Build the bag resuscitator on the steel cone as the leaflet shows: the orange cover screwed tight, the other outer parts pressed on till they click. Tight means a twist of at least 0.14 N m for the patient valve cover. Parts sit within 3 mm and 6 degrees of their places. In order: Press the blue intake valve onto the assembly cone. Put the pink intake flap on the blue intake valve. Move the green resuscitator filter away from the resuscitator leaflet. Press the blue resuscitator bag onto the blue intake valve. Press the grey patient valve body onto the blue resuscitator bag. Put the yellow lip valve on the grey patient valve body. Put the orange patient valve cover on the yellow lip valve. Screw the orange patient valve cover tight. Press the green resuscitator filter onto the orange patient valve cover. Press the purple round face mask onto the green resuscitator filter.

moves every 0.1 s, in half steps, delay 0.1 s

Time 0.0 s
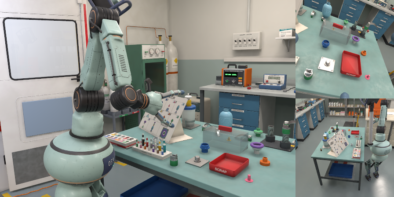C510 R520555516569528567566515426142t500418647i571541647m429541647e456467519

hold
R502492499
R502478499e499478498
R503466501499500498500e502460490
R504466500e503456485
R502486499501500502500e502472487
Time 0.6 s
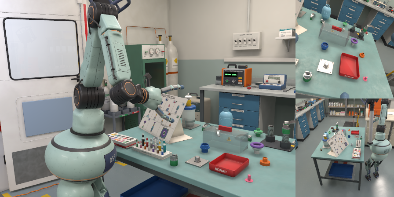C510 R520549516569527567566514426142t500418647i571541647m429541647e456462519

R496498500
R492502502
hold
hold
hold
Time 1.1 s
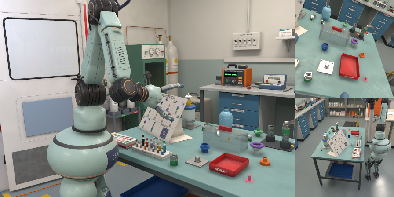C510 R520548516569527567566515426142t500418647i571541647m429541647e456459517

R497522529499490523500t500509500i492495500m508495500
R489544560496480548500t500512500i490494500m510494500
R480558574488478563500t500511500i490495500m510495500
R475564572478478570500t500508499i491495499m509495499
R473564557465482570500t500506500i491495500m509495500
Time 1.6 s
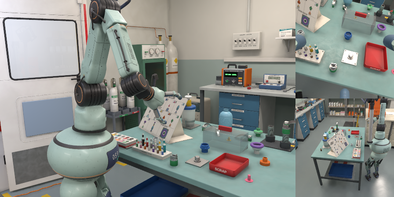C510 R516559528545553572566535433123t500430647i560535647m440535647e457457524

R479558538449488563500t500505500i491494500m509494500
R499544519435498548500t500506500i490494500m510494500
R526522507426506527500t500507500i490494500m510494500
R557492506428512501500t500508500i490495500m510495500
R582468514440514480500t500508500i490494500m510494500
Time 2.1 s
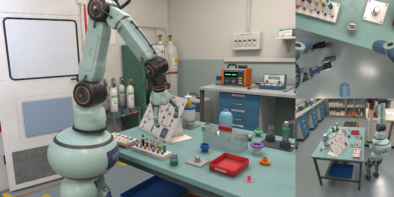C510 R516571534511594531554520418094t500440647i546526647m454526647e453453540

R590450530457510466500t500508500i490494500m510494500
R585444541472506460500t500508500i491495500m509495500
R574440551486504460500t500508500i495497500m505498500
R563438560496502462500t500511500i497498500m503498500
R555438566501500463500t500501500i498499500m502499500
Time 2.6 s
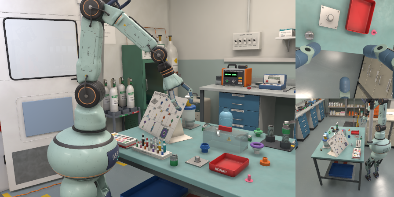C510 R539557544543590500546478414068t500453647i534520647m466520647e442451546

R548438570506496463500t500512498i483490495m517490495
R539440570510494468500t500505500i499500500m501500500
R529448564511494474500
R514468540508496485500t500500501i508505502
R504490516
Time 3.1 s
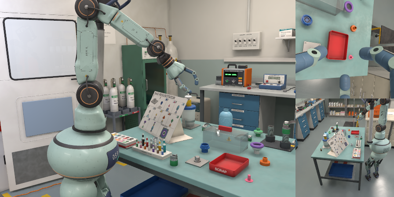C510 R550541562566574508542471414056t500462647i530518647m470518647e435450546

hold
Rm499500500
hold
hold
R511528512497498504500
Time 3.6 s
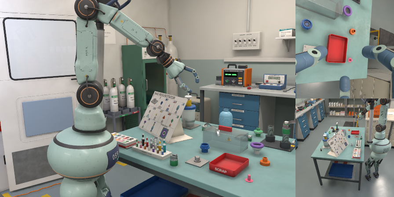C510 R550541563567574508542472414060t500462647i533519647m467519647e435450546

R523558526496498509500
R536582538495496516500
R538590543493494522500
R538594543492492527500
R538594543491490530500
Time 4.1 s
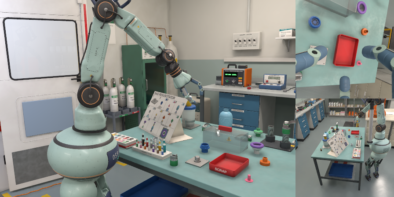C510 R558559571556582506549473417060t500462647i533519647m467519647e453453549

R538596543491490534500
R539596545491488534500
R539596545493488533500
R538596543495488534500
R538596543494488532500
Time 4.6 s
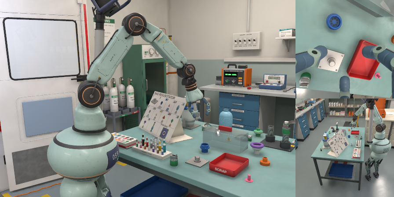C510 R567586583527596503564484425060t500462647i533519647m467519647e484467559

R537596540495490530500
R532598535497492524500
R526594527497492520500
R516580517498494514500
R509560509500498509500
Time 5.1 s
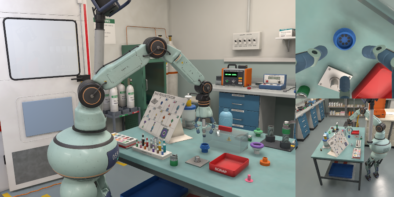C510 R575611592502600500572498431060t500462647i533519647m467519647e508493569

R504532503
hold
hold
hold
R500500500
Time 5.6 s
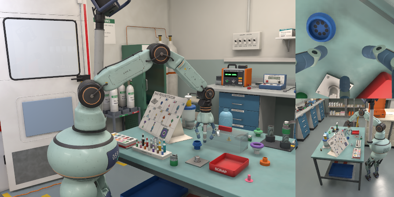C510 R575617593499600500572500431060t500462647i533519647m467519647e512501570

R491504514
R477510537
R465516554500498500500
R463518558
R472520546t500503499i496498499m504498499
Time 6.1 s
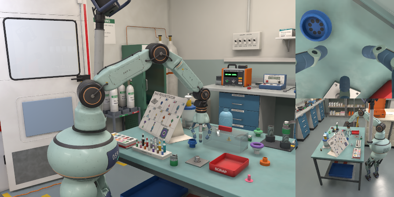C510 R570620601500600500573500432060t500462647i533519647m467519647e510501574

R486524521t500509498i490494497m511494497
R496526505t500505500i496497500m505497500
R500526500t500504501i497498501m503498501
R500520500t500503501i498499501m502499501
R500510500t500505500i496498500m503498500
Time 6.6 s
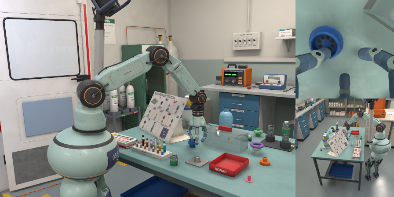C510 R567626605499600500573500432046t500468647i527516646m474515647e511504578

Rt500505500i496498500m504497500
Rt500505500i496498500m504498500
Rt500505500i496498500m504498500
Rt500505500i496498500m504498500
Rt500505500i496498500m504498500
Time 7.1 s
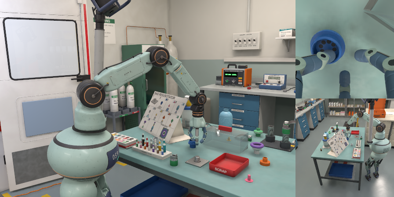C510 R567627605500600500573500432033t500476647i521513646m479512646e511504578

Rt500505500i496498500m504498500
Rt500505500i496497500m504498500
Rt500505500i496497500m504497500
Rt500505500i496497500m504497500
Rt500505500i496498500m504497500
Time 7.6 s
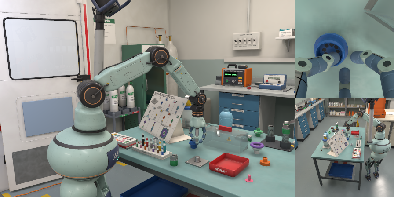C510 R567627605500600500573500432019t500484647i516509647m484509647e511504578

Rt500505500i496498500m504498500
Rt500505500i496498500m505498500
Rt500505500i496497500m505498500
Rt500490500i506504500m493504500
Rt500475500i518510500m481511500
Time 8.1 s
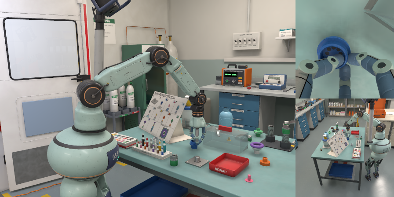C510 R567627605500600500573500432007t500490647i511506647m490506647e511504578

Rt500469498i524514499m476513499
Rt500481499i517510500m483510500
Rt500493500m491505500
Ri502501500
hold
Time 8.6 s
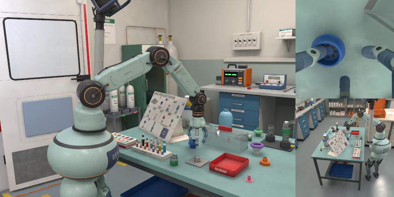C510 R567627605500600500573500432060t500461647i533519647m467519647e511504578

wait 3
R500472500500502500500
R497446504500506500500
R486452512500518500500
R477478521500530500500
R476500524498532501500
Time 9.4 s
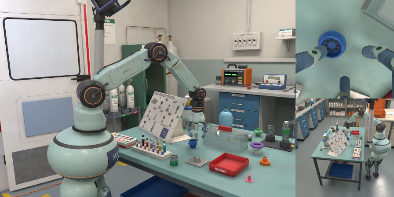C510 R566619606500600500568500427060t500462647i533519647m467519647e508499578

R481512519498528501500
R489510510500518500500
hold
R500500500
hold
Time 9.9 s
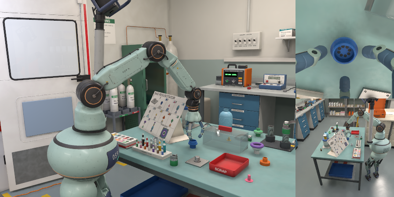C510 R562620610500600500552500415060t500462647i533519647m467519647e507498580

R500504500t500501500i499499500m501499500
R500514500t500506498i493496498m507496498
R498526501t500505500i496498500m504497500
R498532501t500505500i496498500m504498500
R500530500t500503501i497499501m503498501
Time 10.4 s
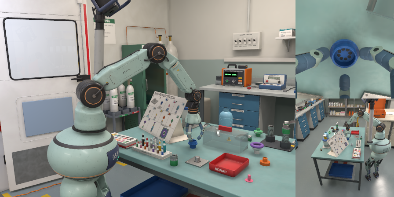C510 R562624610500600500552500415050t500466646i529516646m471516646e508500581

R500518500t500505500i497498500m504498500
Rt500505500i496498500m504498500
Rt500505500i496497500m504498500
R500500500t500505500m504498500
Rt500502499i499499499m501499499
Rt500507497i491495496m509495496
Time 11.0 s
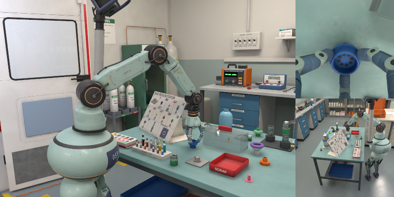C510 R562627611500600500552500415041t500472647i525515647m476514647e509503582

R500496500t500513494i483490492m516490492
R500470496t500517493i479488490m520488490
R499444485500502500500
R496434457500506500500
R493438431501510502500
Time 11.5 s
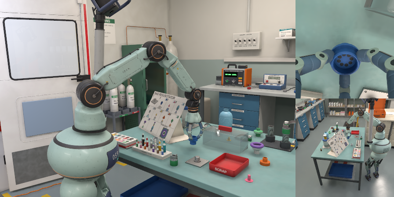C510 R562619608500600500551500414038t500474646i524515646m477513646e507498580

R493448413501512502500
R491458405498514501500
R490462404498514501500
R491462401498514501500
R492464403498514501500
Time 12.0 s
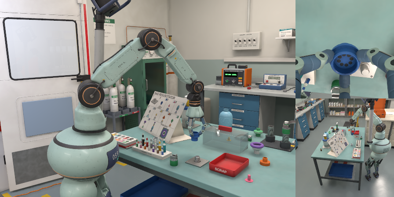C510 R560606584500600500541500409038t500474646i524515646m477513646e501484566

R492468403498514501500i481487491m519490491
R491480405501514502500
R491498414500510500500
R494522442498506501500
R499536471498504501500
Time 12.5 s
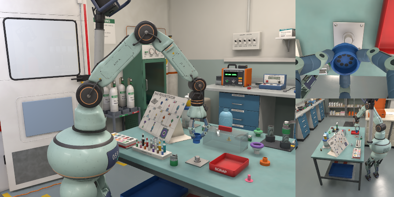C510 R557602559500600501530501405038t500474646i524514646m477513646e497477553

R500528491
hold
hold
hold
R504526507499500498500
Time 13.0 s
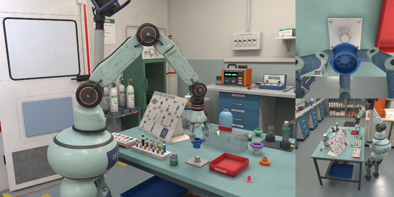C510 R557606557499600500529500404038t500474646i524514646m477513646e500480551

R507548512498500496500
R505550509
R502538504
R500528500
R500522500
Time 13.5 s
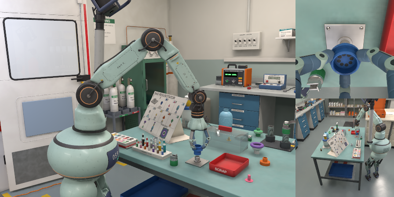C510 R558617559500600499529499404038t500474646i524514646m477513646e504485552

R500518500
R500514500
R498508501
hold
R500500500
